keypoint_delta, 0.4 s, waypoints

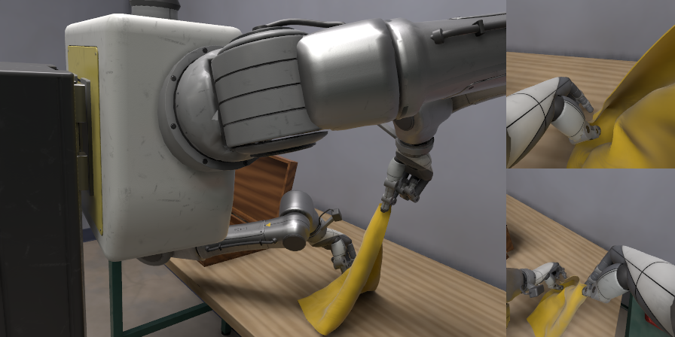R 301 273 796, -28 96 6, 72 17 67, 0, tips 17 42 135, 18 56 136, 7 48 68, -11 47 60. L 282 498 891, 44 82 -37, -53 -10 -84, 18, tips 15 -27 134, 17 -75 136, 7 -47 80, -11 -43 72. Base. Camera 534, 2 26 97, 100 -7 0

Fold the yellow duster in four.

R499500500t505535482i507466481m500500500r500500500 L501501498502500505497499497t500497500i499502500m500500500r500500500 B500500500
